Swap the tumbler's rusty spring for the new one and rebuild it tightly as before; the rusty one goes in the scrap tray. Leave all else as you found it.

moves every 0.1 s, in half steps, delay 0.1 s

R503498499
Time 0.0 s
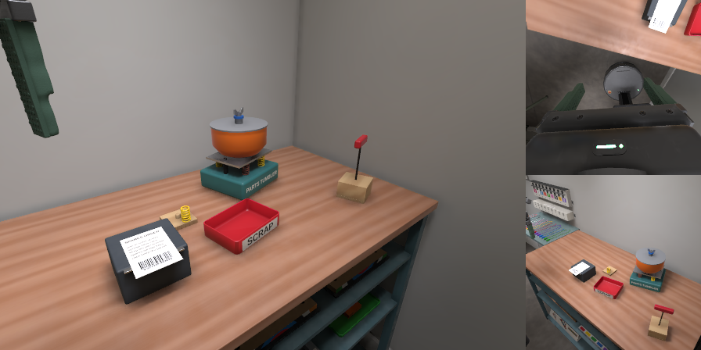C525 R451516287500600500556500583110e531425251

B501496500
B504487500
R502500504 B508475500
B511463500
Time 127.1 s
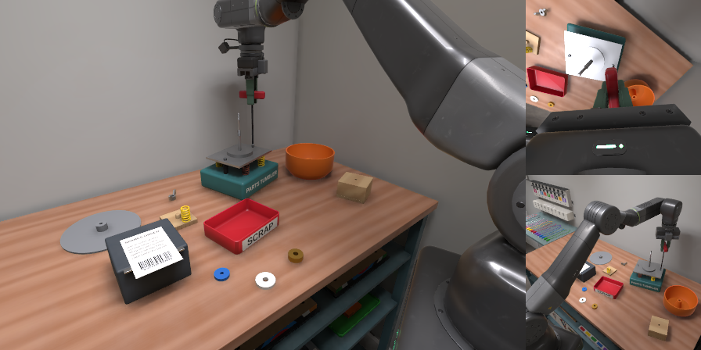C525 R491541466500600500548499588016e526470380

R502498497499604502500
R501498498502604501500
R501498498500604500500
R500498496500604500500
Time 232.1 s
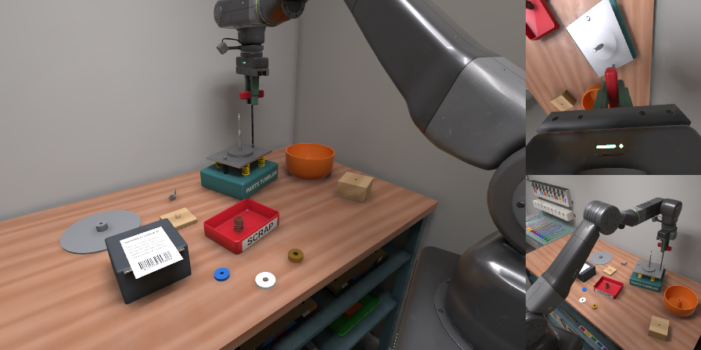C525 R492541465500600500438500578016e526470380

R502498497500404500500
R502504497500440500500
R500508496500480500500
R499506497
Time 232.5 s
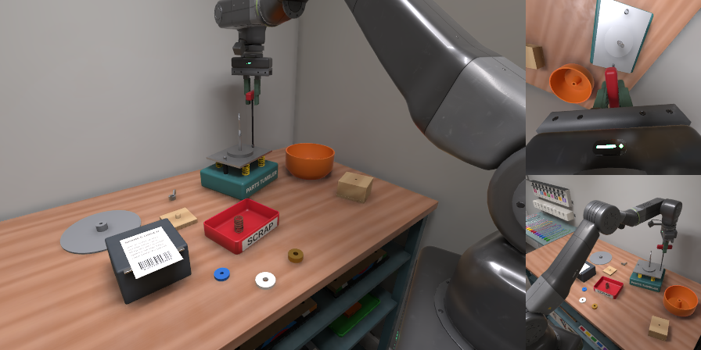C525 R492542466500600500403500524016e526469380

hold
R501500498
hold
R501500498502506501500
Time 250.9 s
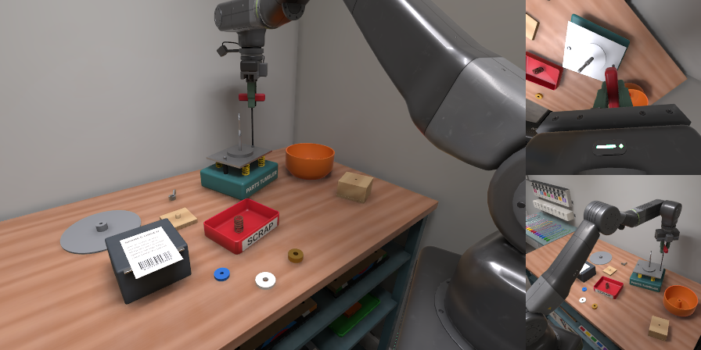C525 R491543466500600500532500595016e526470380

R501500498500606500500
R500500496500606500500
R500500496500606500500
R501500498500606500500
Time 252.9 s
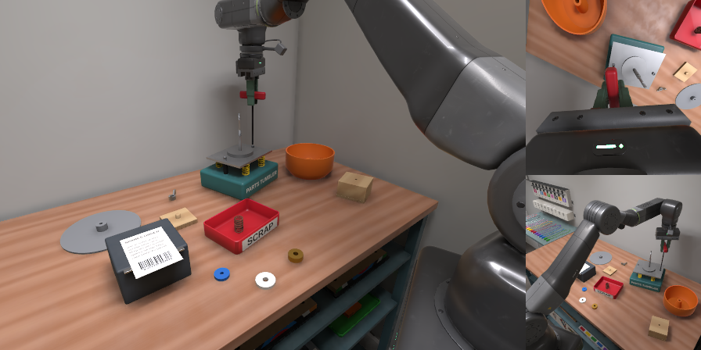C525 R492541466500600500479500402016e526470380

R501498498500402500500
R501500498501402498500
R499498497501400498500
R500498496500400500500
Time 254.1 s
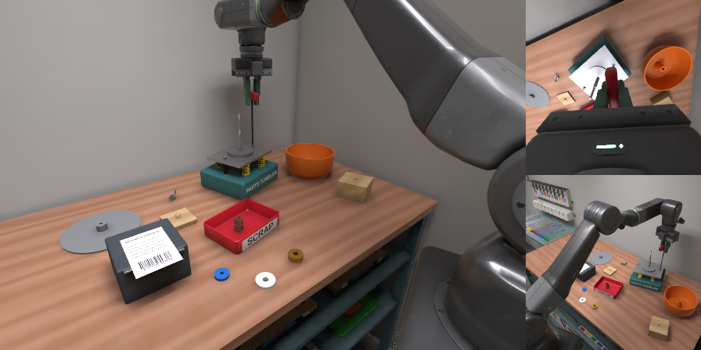C525 R492542466500600500583500556016e526470380

R499496497500400500500
R500498496500402500500
R502498497502402501500
R502498497502400501500
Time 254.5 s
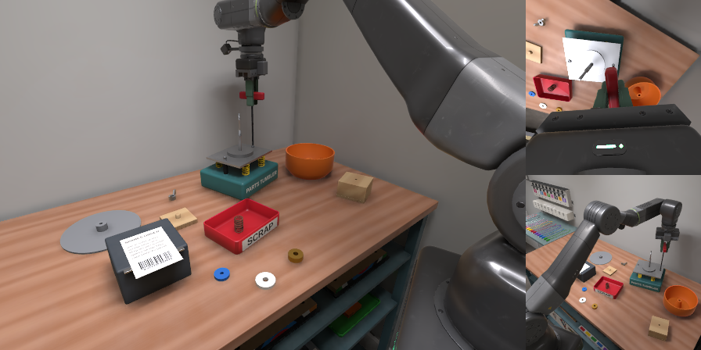C525 R492542466500600500522500598016e526470380

R502498497500400500500
R499498497500402500500
R499498497500408500500
R502504497500442500500
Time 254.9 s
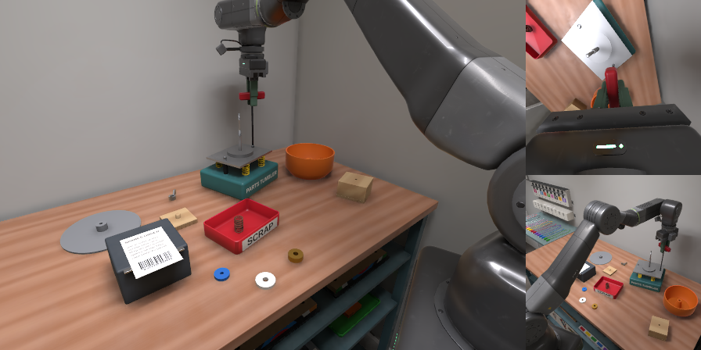C525 R491542466500600500450500587016e526470380

R502508497
R501506498
hold
hold
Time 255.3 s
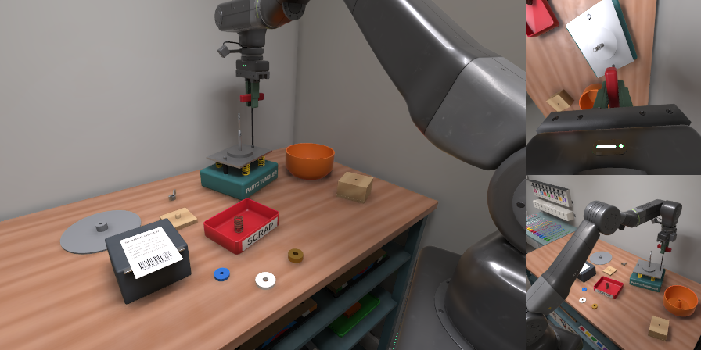C525 R492543466500600500443500582016e526470380

R500500496501544498500
R500500496501590498500
R501500498500606500500
R501500498500608500500
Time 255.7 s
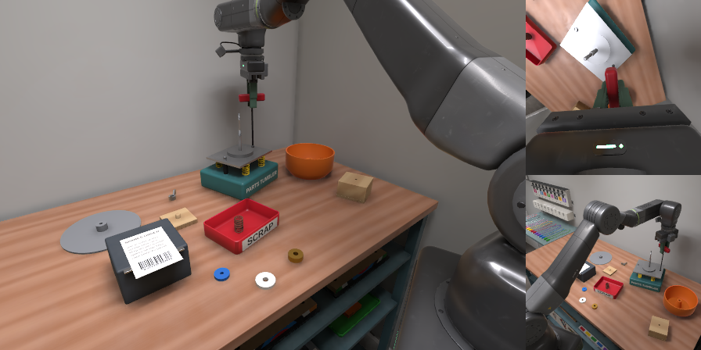C525 R492543466500600500493500600016e526470380

R501500498500608500500
R499500497500606500500
R499500497500606500500
R499500497500606500500
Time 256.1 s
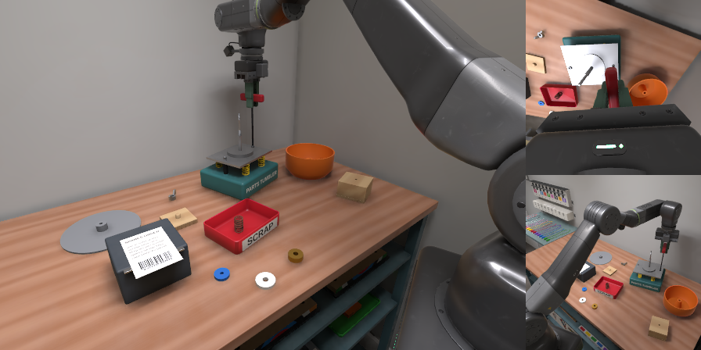C525 R491543466500600500560500580016e526470380

R501500498500606500500
R501500498500608500500
R502500497500608500500
R500500496500606500500
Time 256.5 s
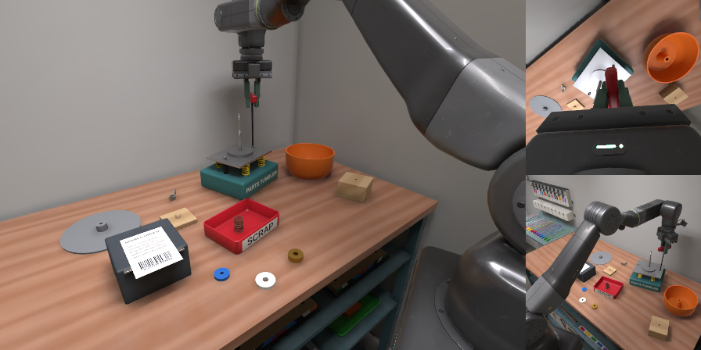C525 R492543466500600500600500500016e526470381

R500500496500606500500
R499500497500606500500
R501500498500606500500
R502500497500608500500
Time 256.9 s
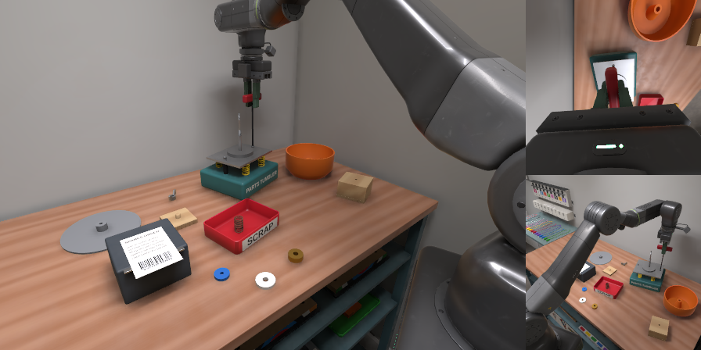C525 R492543466500600500576500435016e526470381

R502500497502608501500
R500500496502606501500
R499500497500606500500
R499500497500606500500
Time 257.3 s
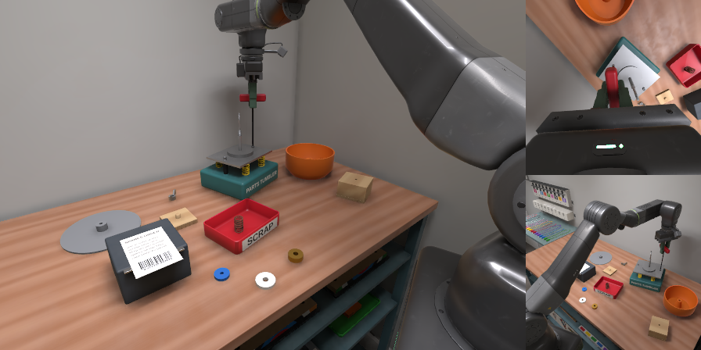C525 R492543466500600500493500400016e526470380

R501500498500608500500
R501500498502600501500
R501500498502562501500
hold
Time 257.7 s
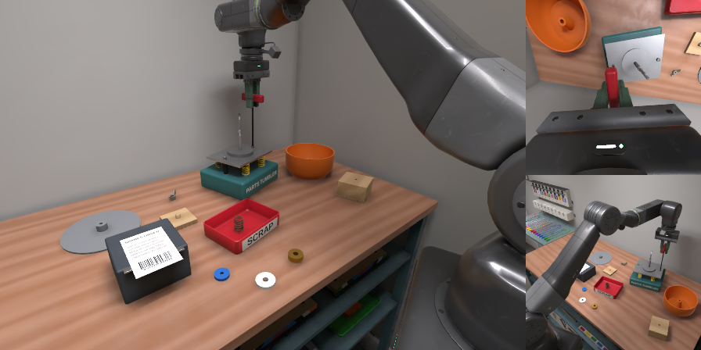C525 R492543466500600500435500424016e526470381

hold
hold
R499500497500486500500
R499496497500474500500
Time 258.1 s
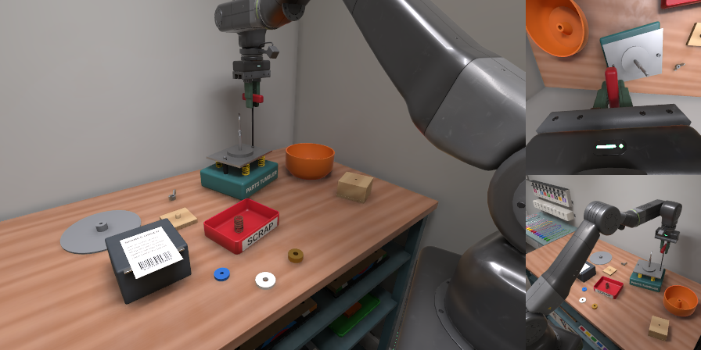C525 R492543466500600500433500426016e526470380

R502478497502480501500
R502458497502486501500
R502458492500462500500
R502474488500430500500
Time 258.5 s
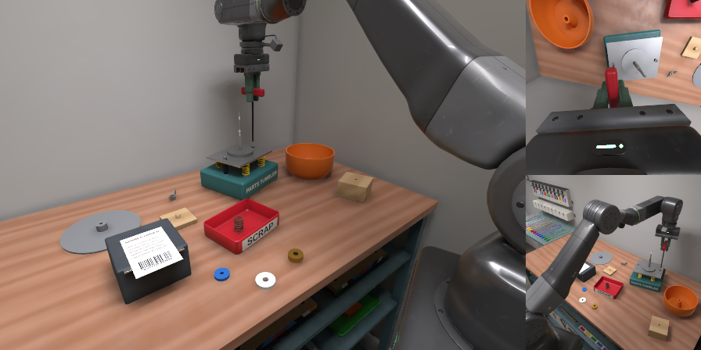C525 R492537465500600500452500413016e527468379

R503484483500410500500
R506486478500402500500
R505490475500398500500
R503490474500398500500
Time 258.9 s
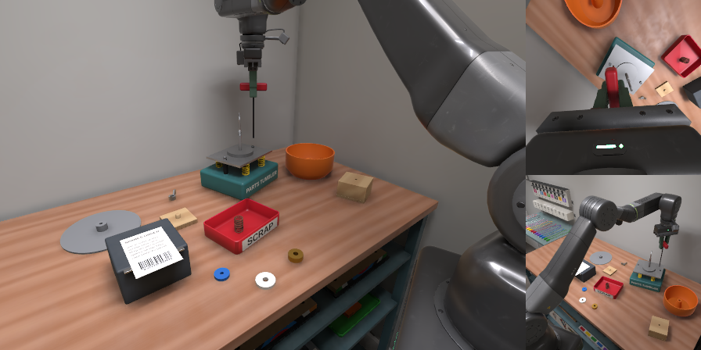C525 R493534461500600500522500403016e528464376

R502492476500398500500
R502492476500396500500
R500492475500396500500
R499494474500398500500
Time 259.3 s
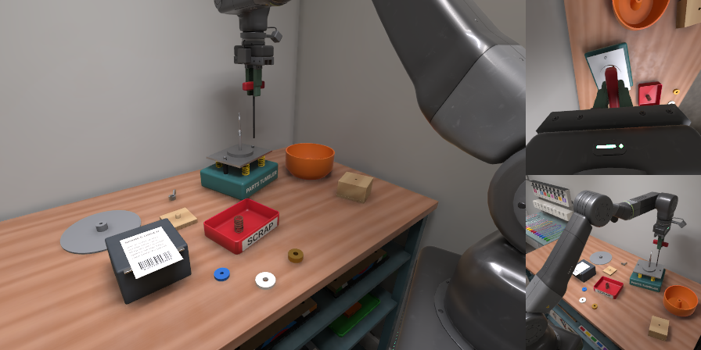C525 R493533457500600500580500439016e529460373

R498494476500398500500
R498496476500398500500
R496496475500398500500
R493496475500398500500
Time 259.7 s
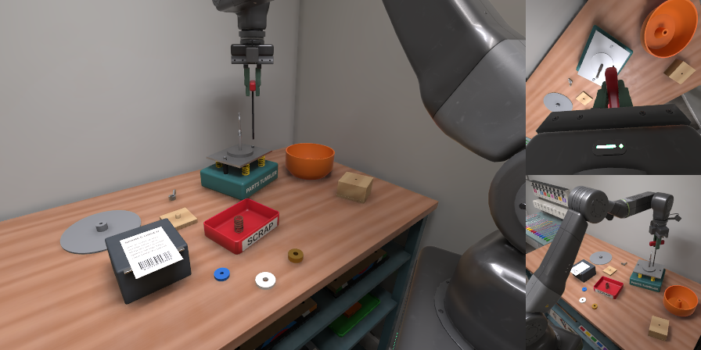C525 R492533452500600500597500523016e530455369

R491498476500396500500
R490498478500396500500
R489496480502398501500
R486498480502398501500
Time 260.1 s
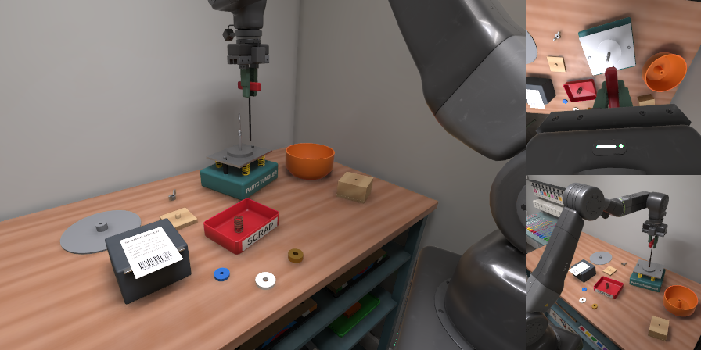C525 R490533448500600500560500580016e529454366

R484500479500398500500
R483500481500398500500
R484500484500396500500
R483502486500396500500
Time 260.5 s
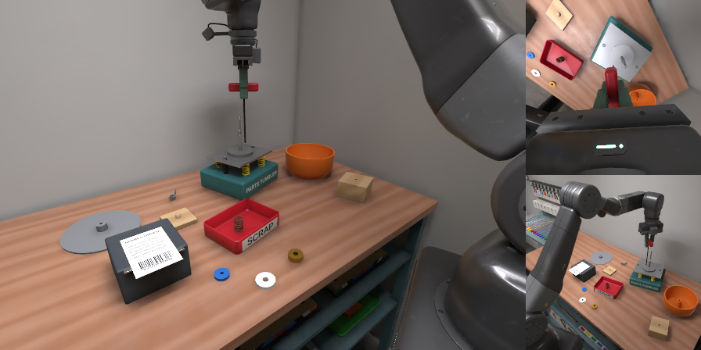C525 R486533444500600500476500597016e528453364

R480502486502398501500
R479502488502398501500
R481502489500398500500
R483504490500398500500
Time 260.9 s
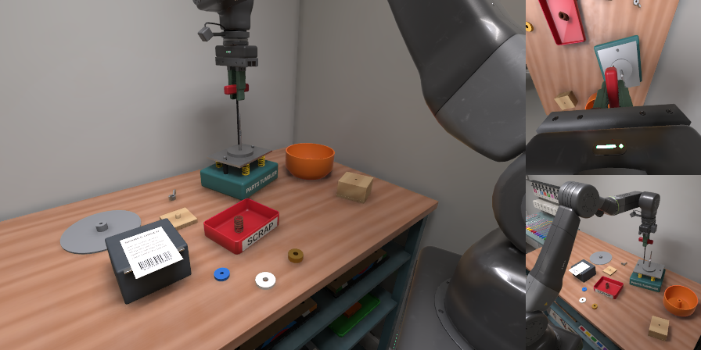C525 R481534442500600500414500551016e525453363

R480506491502396501500
R480508491502396501500
R483510493500398500500
R489512496500406500500
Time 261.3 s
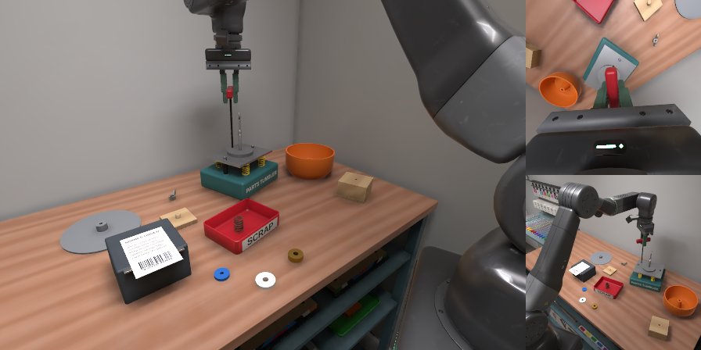C525 R477536440500600500403500475016e523455363

R493508496502440501500
hold
hold
R501496498500500500500
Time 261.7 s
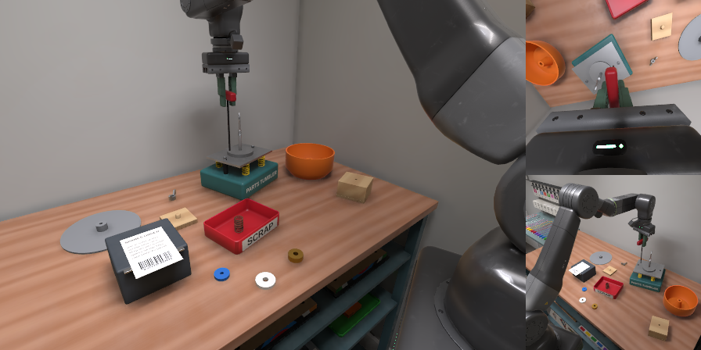C525 R476537440499600500413500450016e522455363

hold
R500500496
R491506488
R480510479
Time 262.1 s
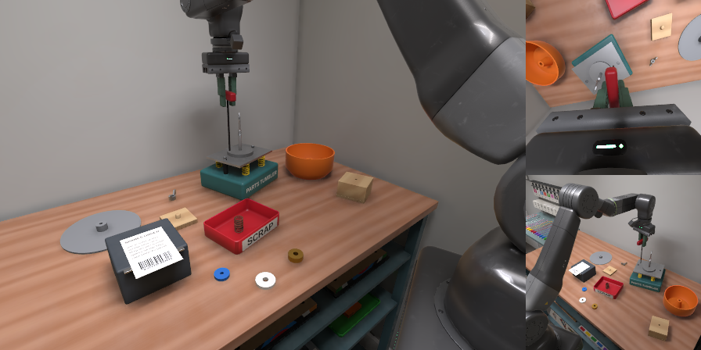C525 R476538440500600500413500450016e522455363

R482512483
R493512492
R499512497
R501508498500506500500
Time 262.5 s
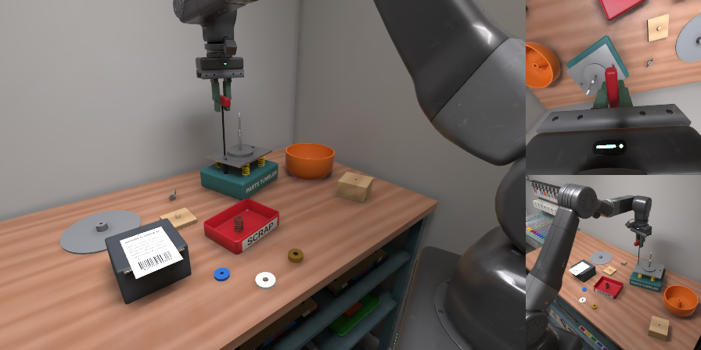C525 R473541437500600500413500450016e520456362

R501504498500538500500
R501500498500574500500
R499498497500588500500
R499498497500590500500
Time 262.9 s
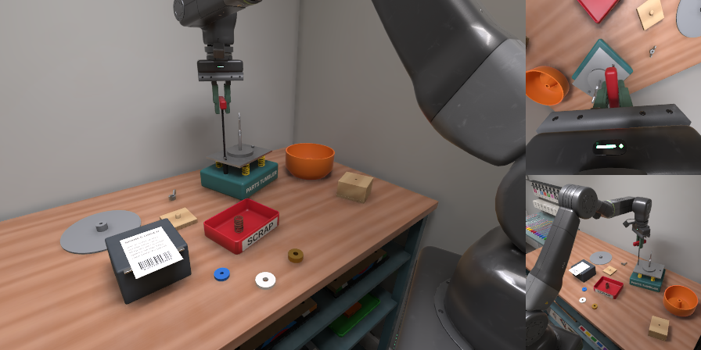C525 R472542437500600500400500495016e520456362

R501498498500590500500
R501498498500584500500
R501500498500552500500
R501504498
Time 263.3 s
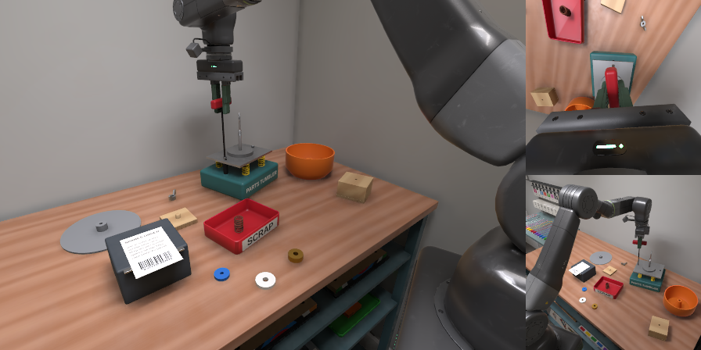C525 R472542437500600500412500548016e520456362

R502502497500502500500
hold
hold
hold
R501500498500544500500
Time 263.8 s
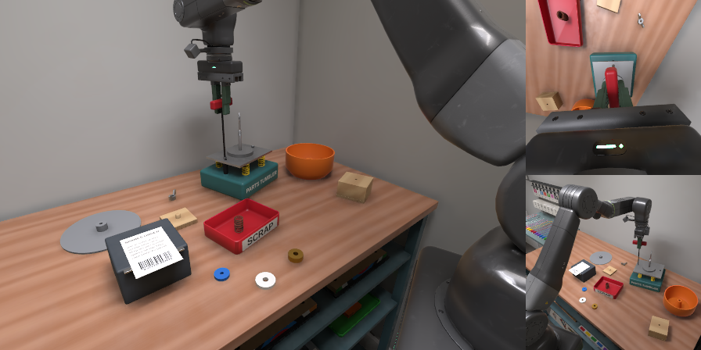C525 R472542437500600500414500550016e520456362

R501500498500588500500
R501500498500602500500
R501500498500604500500
R501500498500606500500
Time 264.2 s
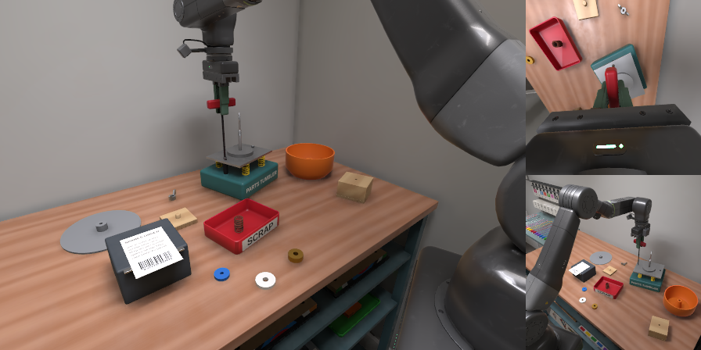C525 R472542437500600500451500587016e520456362

R501500498500604500500
R501500498500604500500
R501500498500604500500
R501500498500604500500
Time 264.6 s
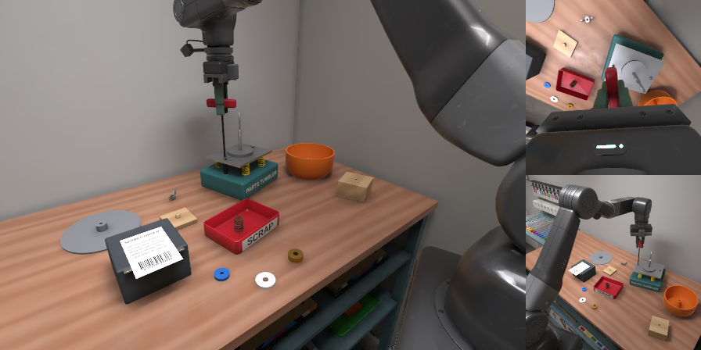C525 R472542437500600500538500593016e520457362

R501500498500604500500
R501500498500604500500
R501500498500604500500
R502500497500604500500
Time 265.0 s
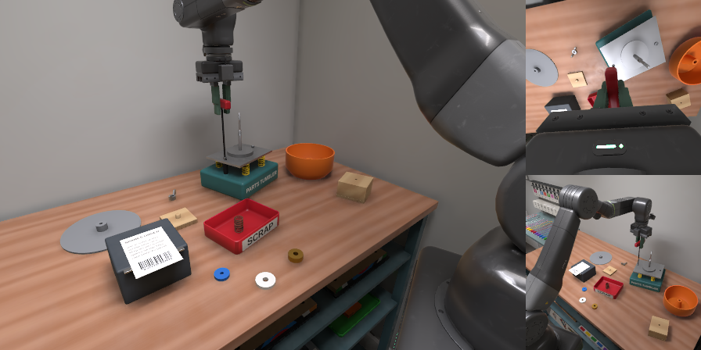C525 R472542438500600500593500538016e520457362

R502500497500604500500
R501500498500604500500
R501500498500604500500
R501500498500604500500
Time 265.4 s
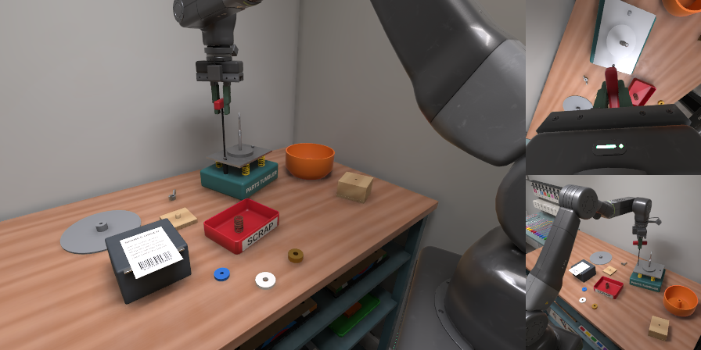C525 R472542438500600500592500460016e520457362

R502500497502604501500
R502500497502604501500
R501500498500604500500
R501500498500604500500
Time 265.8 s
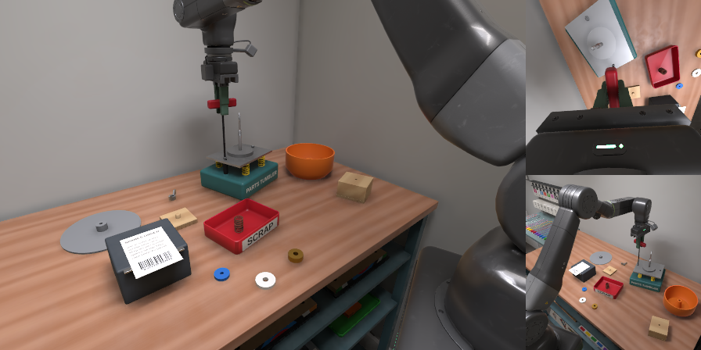C525 R473542437500600500535500406016e520457362

R501500498500604500500
R501500498502604501500
R501500498500596500500
R501494498500554500500
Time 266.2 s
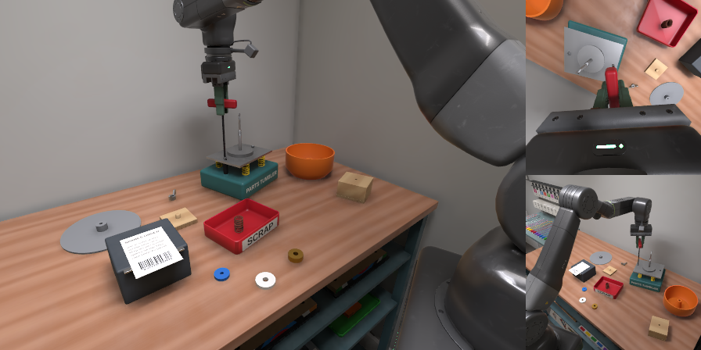C525 R473542437500600500458500409016e520457362

R501488498502504501500
R501486498502452501500
R501490498502414501500
R499498497500398500500
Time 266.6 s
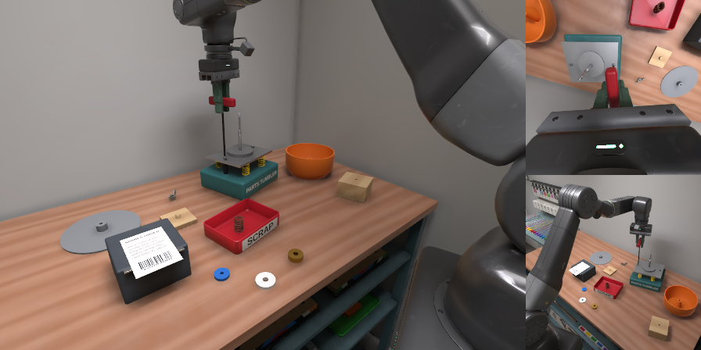C525 R473541438500600500468500405016e520456362

R499500497500396500500
R501500498500396500500
R502498497500396500500
R502498497500396500500
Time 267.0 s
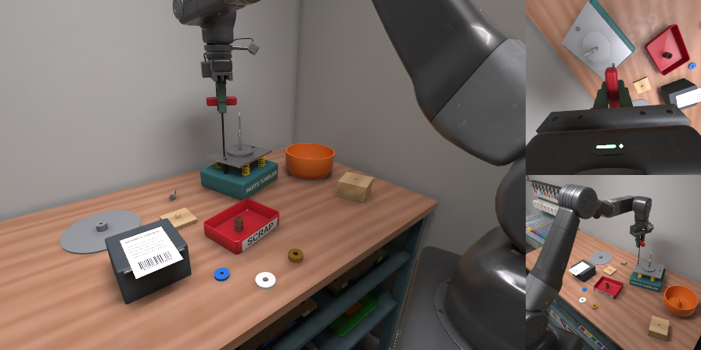C525 R472541438500600500537500407016e520456362

R501498498500394500500
R501498498500394500500
R501498498500396500500
R501498498501396498500
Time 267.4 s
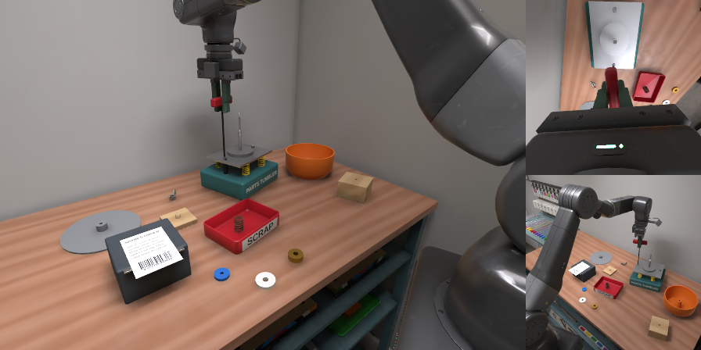C525 R472541437500600500596500471016e520456362

R501498498501396498500
R499498497500394500500
R500498496500394500500
R502498497500396500500
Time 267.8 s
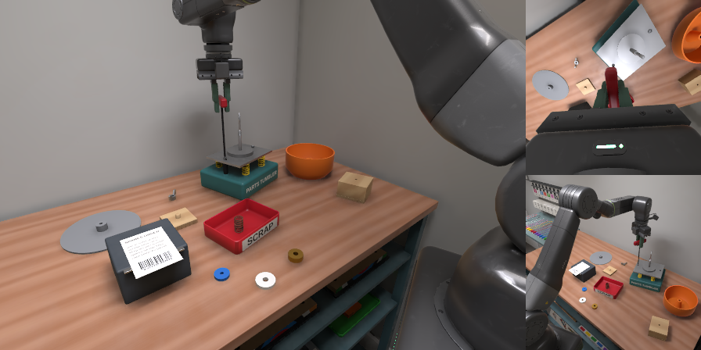C525 R472541438500600500591500540016e520456362

R501498498500396500500
R501498498500396500500
R501498498500394500500
R501498498502394501500
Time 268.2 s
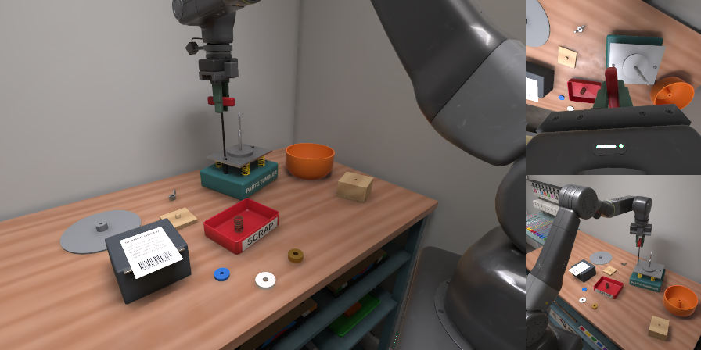C525 R472541437500600500535500594016e520456362

R502498497502396501500
R502498497500396500500
R501498498500396500500
R501500498500396500500
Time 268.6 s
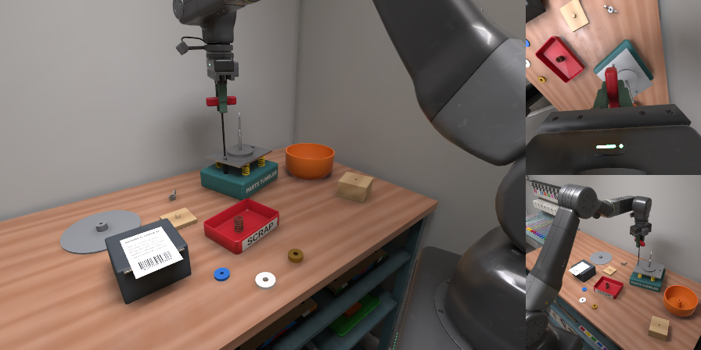C525 R472541437500600500456500590016e520456362

R502498497500394500500
R502498497500394500500
R501500498502402501500
R501506498502440501500
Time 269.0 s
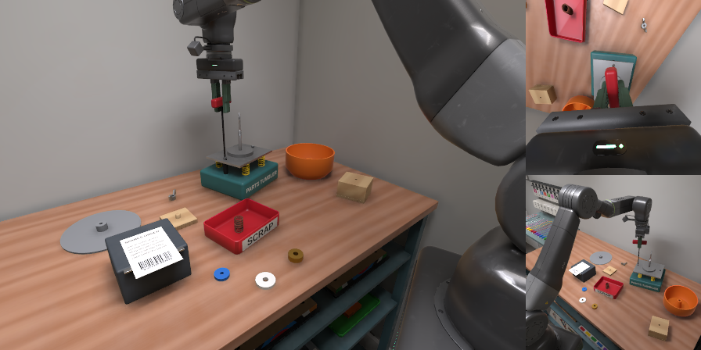C525 R473541437500600500405500531016e520456362

R501508498500480500500
R499506497
hold
hold
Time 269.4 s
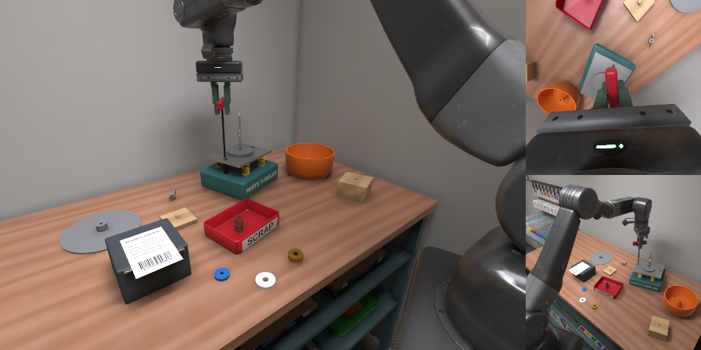C525 R472542437500600500400500504016e520457362

hold
R501500498502546501500
R501500498502592501500
R501500498500608500500
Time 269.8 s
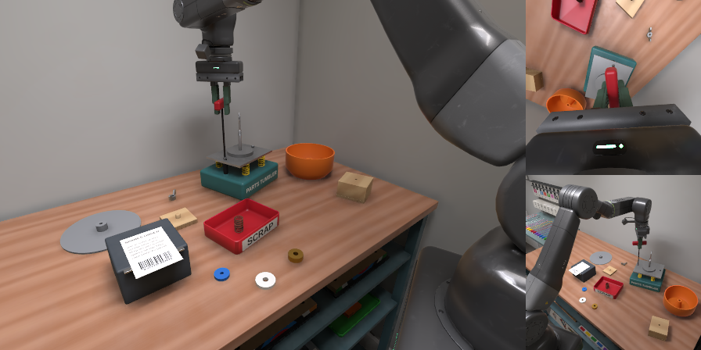C525 R472542437500600500404500527016e520456362

R501500498500610500500
R501500498500610500500
R501500498502610501500
R501500498500608500500
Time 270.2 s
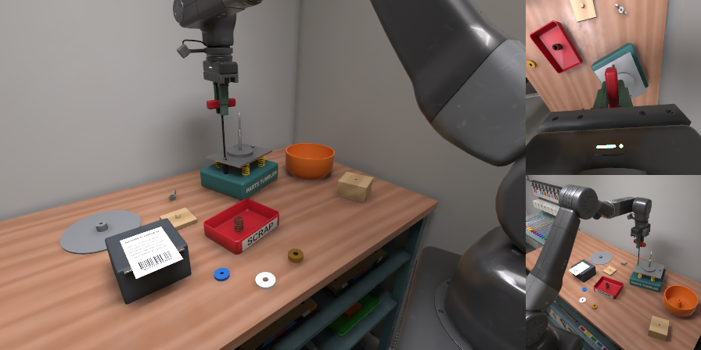C525 R472542437500600500465500594016e520456362

R501500498500608500500
R501500498500608500500
R501500498502608501500
R501500498500608500500
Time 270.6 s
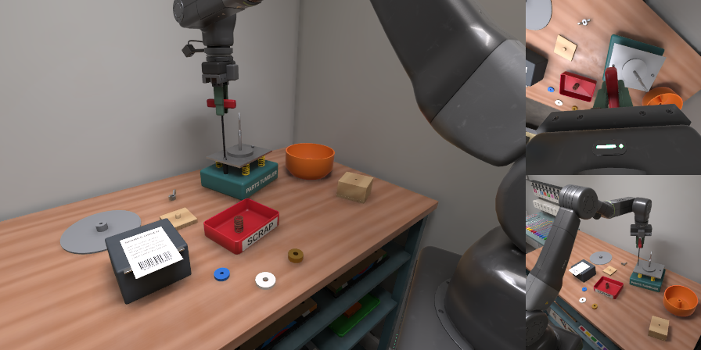C525 R472542437500600500536500593016e520457362

R501500498500608500500
R501500498500608500500
R501500498502608501500
R501500498502608501500
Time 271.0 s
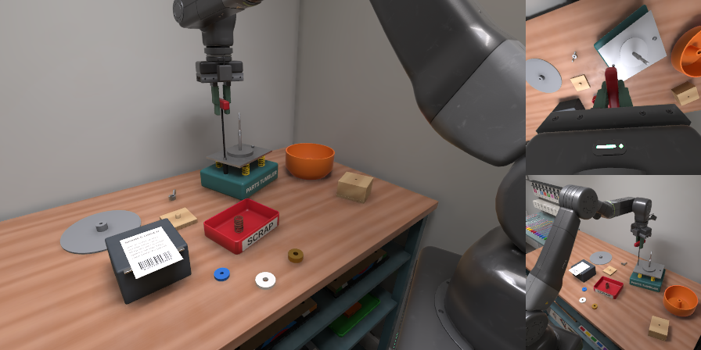C525 R472542438500600500596500527016e520457362

R501500498500608500500
R501500498499608502500
R502500497501608503500
R502500497502608501500
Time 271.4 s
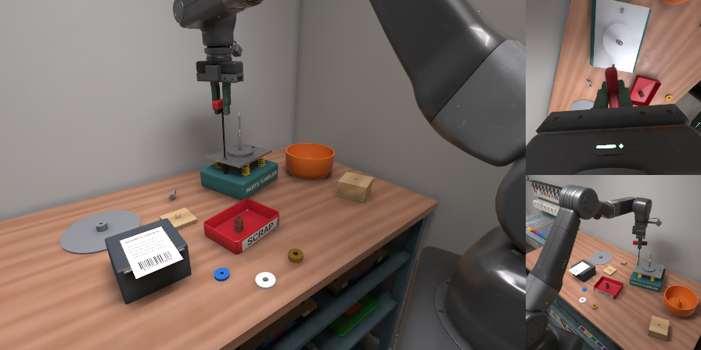C525 R473542437500600500585500447016e520456362

R499500497500608500500
R501500498500608500500
R501500498499608502500
R501500498501608503500
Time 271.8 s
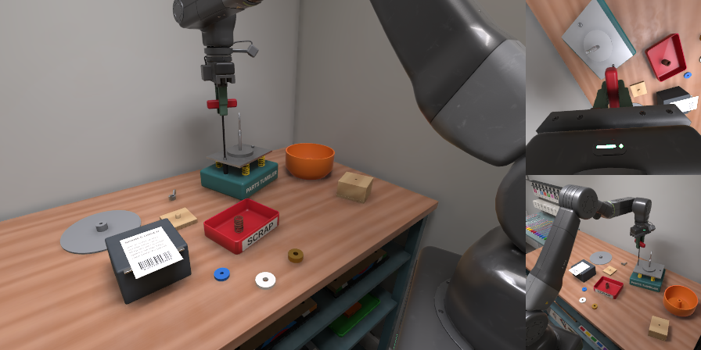C525 R473543437500600500528500404016e520457362

R499498497500600500500
R499492497500556500500
R501486498502502501500
R501486498502450501500
